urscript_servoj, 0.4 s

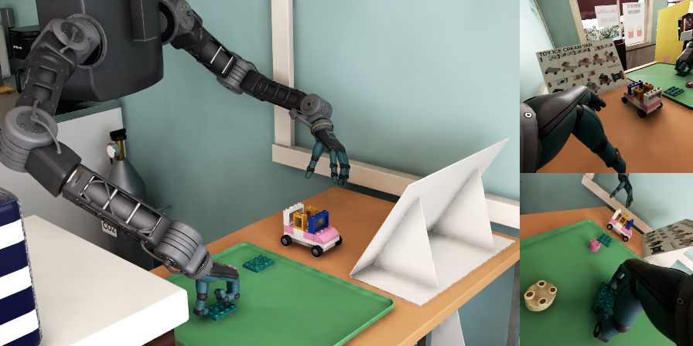R joints 42 63 -76 77 121 -45 -86, 469 -373 9, 0 0 -100, 32 95 0, 33, tips 16 14 109, 15 80 109, 7 44 74, -10 40 66. L joints 14 49 -32 98 82 -41 -12, 509 201 108, -8 -43 -90, -86 48 -16, 96, tips 15 12 123, 21 -106 124, 4 -106 126, -12 -106 122. Torso joints 471. Base. Camera 1085 -1497 776, -39 86 -34, 92 40 -3
servoj([0.7301, 1.1019, -1.3184, 1.3355, 2.1119, -0.7775, -1.5020]) # right
rq_move(168) # right
set_thumb([0.016, 0.014, 0.109]) # right
set_index([0.015, 0.080, 0.109]) # right
set_middle([0.007, 0.044, 0.074]) # right
set_ring([-0.010, 0.040, 0.066]) # right
servoj([0.2473, 0.8616, -0.5619, 1.7097, 1.4371, -0.7216, -0.2138]) # left
rq_move(0) # left
set_thumb([0.015, 0.012, 0.123]) # left
set_index([0.021, -0.106, 0.124]) # left
set_middle([0.004, -0.106, 0.126]) # left
set_ring([-0.012, -0.106, 0.122]) # left
set_torso([0.471])
set_base([0.000, 0.000, 0.0000])

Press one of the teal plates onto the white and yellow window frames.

servoj([0.7231, 1.0942, -1.3187, 1.3270, 2.1127, -0.7728, -1.5101]) # right
rq_move(178) # right
set_thumb([0.016, 0.017, 0.107]) # right
set_index([0.015, 0.078, 0.109]) # right
set_middle([0.007, 0.043, 0.073]) # right
servoj([0.2465, 0.8632, -0.5608, 1.7102, 1.4389, -0.7222, -0.2146]) # left
set_ring([-0.013, -0.107, 0.122]) # left
